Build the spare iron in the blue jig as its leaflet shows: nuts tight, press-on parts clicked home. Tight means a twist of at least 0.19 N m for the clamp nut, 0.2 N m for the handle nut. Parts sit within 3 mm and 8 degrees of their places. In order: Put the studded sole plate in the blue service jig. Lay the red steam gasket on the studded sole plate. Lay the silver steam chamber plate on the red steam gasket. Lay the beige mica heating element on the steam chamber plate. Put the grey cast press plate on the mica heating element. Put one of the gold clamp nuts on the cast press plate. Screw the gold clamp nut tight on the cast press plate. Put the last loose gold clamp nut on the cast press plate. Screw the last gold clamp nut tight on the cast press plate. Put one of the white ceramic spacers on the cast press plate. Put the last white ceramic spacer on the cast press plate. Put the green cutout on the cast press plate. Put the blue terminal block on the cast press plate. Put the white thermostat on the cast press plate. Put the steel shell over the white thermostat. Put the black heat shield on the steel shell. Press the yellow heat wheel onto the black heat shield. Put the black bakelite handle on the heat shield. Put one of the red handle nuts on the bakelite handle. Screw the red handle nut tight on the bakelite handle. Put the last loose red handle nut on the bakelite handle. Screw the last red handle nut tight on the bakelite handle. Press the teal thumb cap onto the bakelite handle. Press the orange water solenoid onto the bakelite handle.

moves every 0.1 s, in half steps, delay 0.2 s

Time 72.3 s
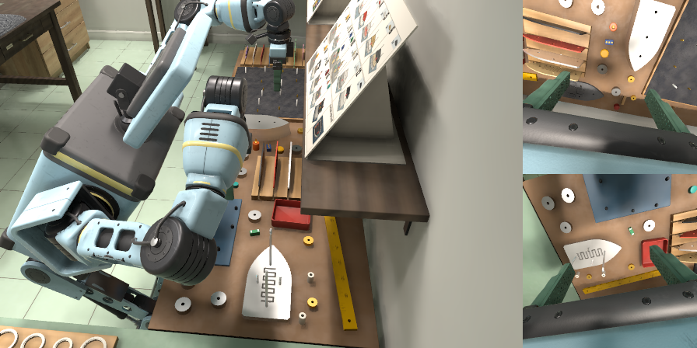C541 R483648420501600500509500600110e465630355 L512649540500600501508499600110e445609574

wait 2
L498500504
L495498511
L492498518499498497500
L490496524e479502515
L488496530499496497500e474500515
L485496535497496497500e470504520
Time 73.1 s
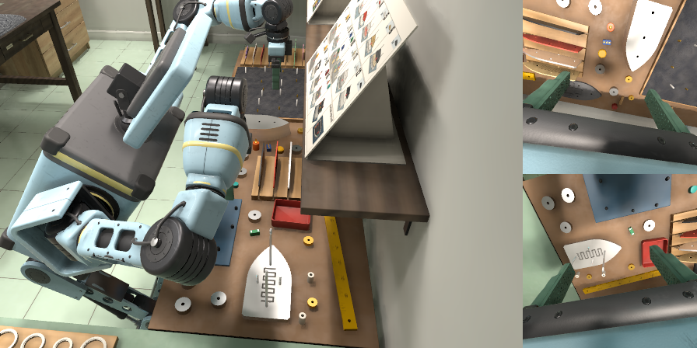C541 R483648420501600500509500600110e465630355 L511649543501600500507500600110e442610576

L481498540497496497500e466510525
L477500545497496497500e462514528
L476502546496498494500e459518531
L474506547493498495500e458522532
L472510547493498495500e458526532
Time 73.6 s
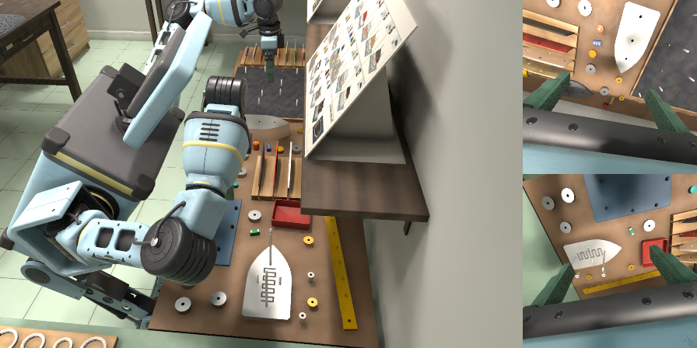C541 R483648420501600500509500600110e465630355 L505648556506600497504503600110e433613583

L471514544493498495500e458532532
L470520540491500496500e458538532
L470526535489504495500e460542533
L473530528489506495500e465548533
L476534520489508495500e472554530
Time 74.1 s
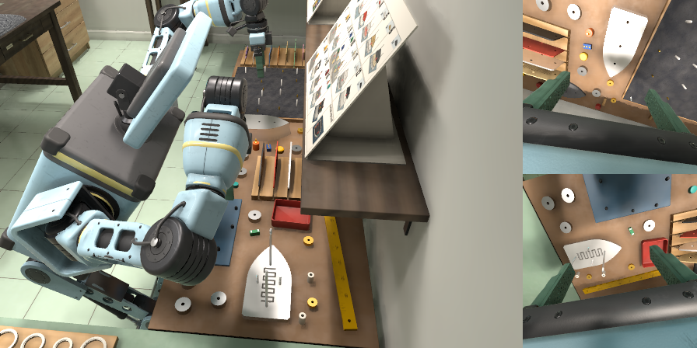C541 R483648420501600500509500600110e465630355 L497654567511599488505512599110e421623593

L480538511487510495500e476558527
L484540502487512495500e481560525
L488540493487514495500e491564522
L492540482487518495500e497564518
L499538471488522493500
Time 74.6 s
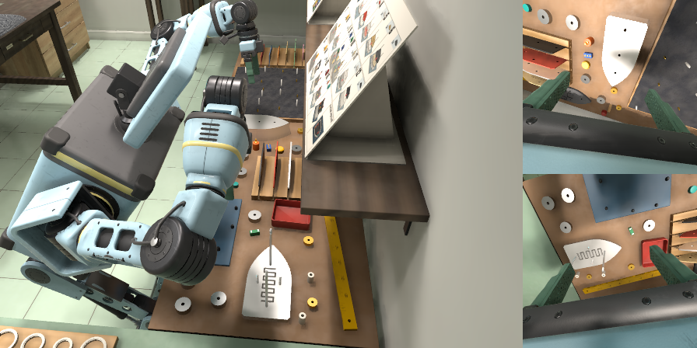C541 R482648420501600500509500600110e465630355 L492663568514596475515522596110e415639600

L502536460488524493500
L505532452489526491500e523562507
L506528444491530490500e533562503
L508522438494532489500e540556497
Re500502500 L509516432494532489500e544546494
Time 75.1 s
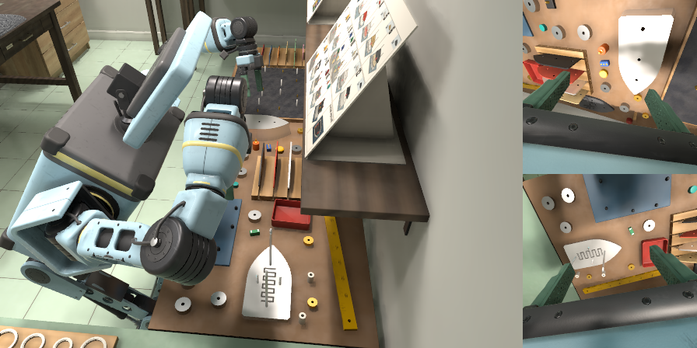C541 R482648420501600500509500600110e465630355 L493673557514591462540530587110e420656602

L508510430496532490500e549536492
L506504424496534488500e553530487
L505502426499534487500e554522484
L502498427502532486500e550514484
L499496430502530486500e549508481
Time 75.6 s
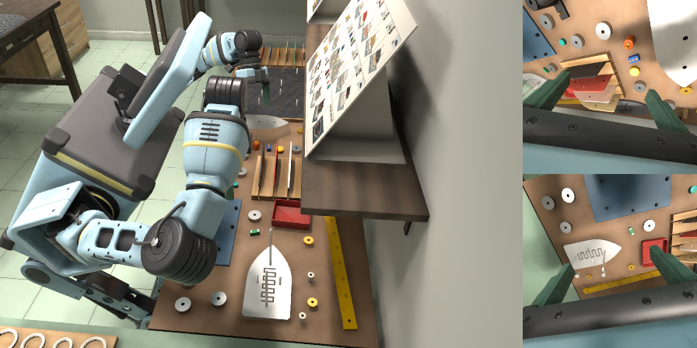C541 R483648420501600500509500600110e465630355 L495675535510589455570526567110e434666599

L497494436504530486500e550504480
L495494439505530487500e548496479
L493492443505528487500e543492479
L491492449505524487500e539490479
L491492455506522490500e533486483
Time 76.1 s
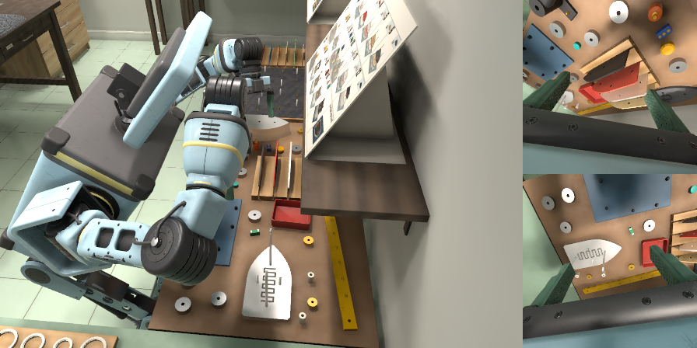C541 R483648420501600500509500600110e465630355 L494673518510589456588513546110e448666594

L490494461506520490500e532488481
L492494466506518492500e526488485
L493496471506516492500e520488489
L494496478505512493500e517492490
L494496482502508494500e513490490
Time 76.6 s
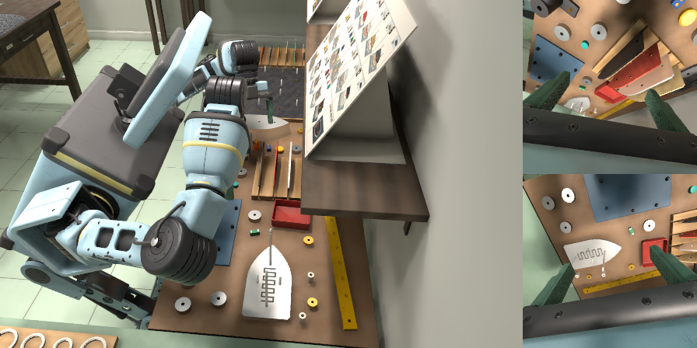C541 R483648420501600500509500600110e465630355 L491672509510591460595503531110e456662589

L496498490502506496500
L498500495
L499500497
hold
hold
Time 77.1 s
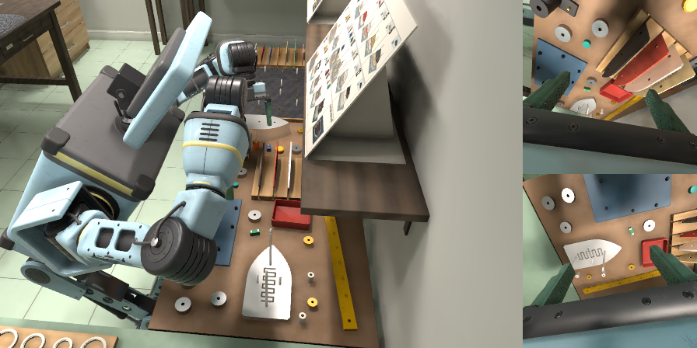C541 R483648420501600500509500600110e465630355 L491672506511591461596500527110e458661588

hold
B499503497
B497508493
B495514488
B494519483
B492523478
B491528474
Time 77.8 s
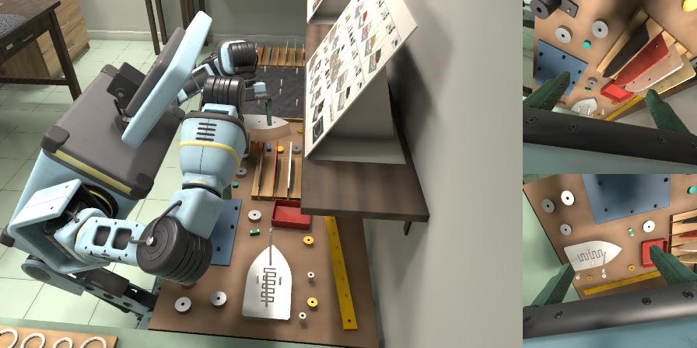C541 R480648422501600500511500599110e460630358 L491672508510591461597500524110e461661591

B490531472
B489534470
B489535468
B489536467
B488536467
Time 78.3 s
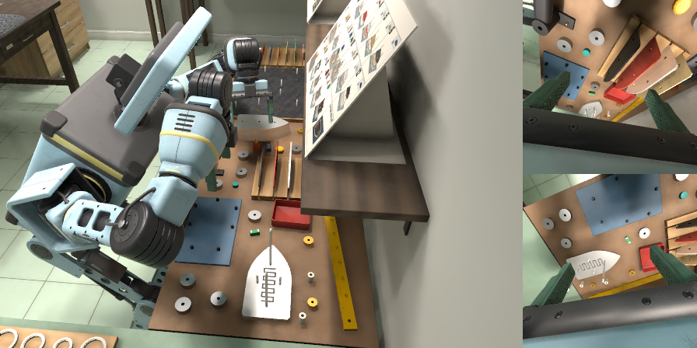C541 R472648430501600500523500597110e445630367 L492672514505591460599500513110e471661599

B488535468
B489533469
B491531472
B492527475
B493523479
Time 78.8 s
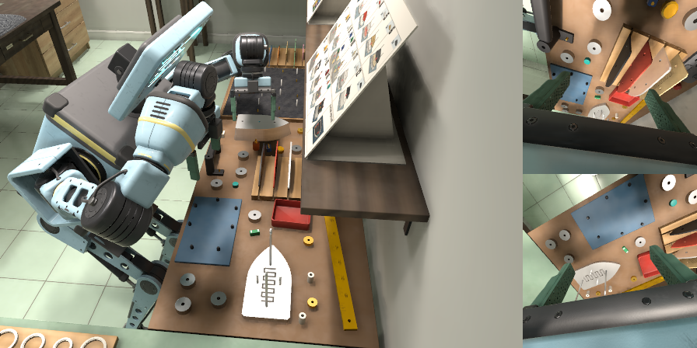C541 R464648438501600500533500594110e429630380 L493671519501591459600500502110e483661606

B494518484
B495513488
B497507493
hold
hold
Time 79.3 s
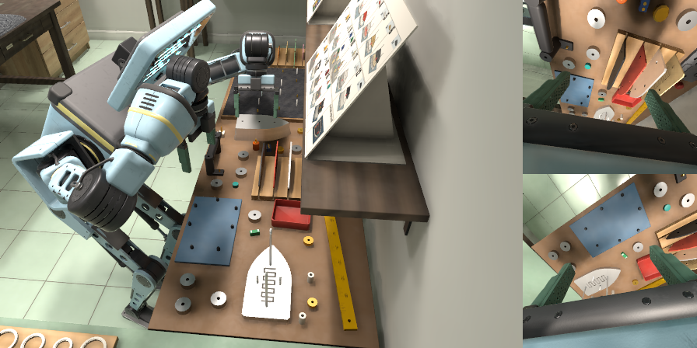C541 R460648443501600500539500592110e423630386 L495672522498591459600500495110e489661610

hold
hold
hold
R512530472501516498468e471498477
R523558445502534494500e444498457
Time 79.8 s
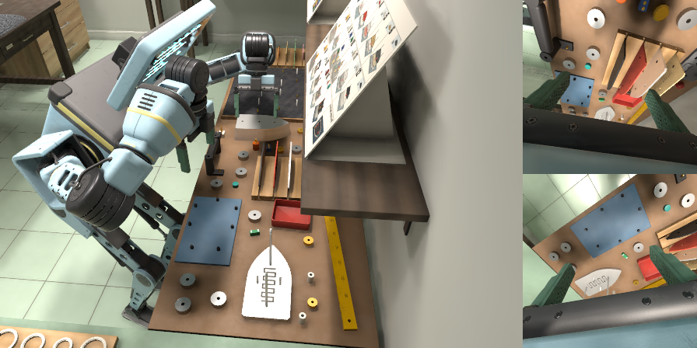C541 R460648443501600500539500592110e423630386 L495672522498591459600500495110e489661610

R530564428505542493500e447512456
R536558429504544495500
R545548428504546495500
R554534427502546494500
R561522426503548497500
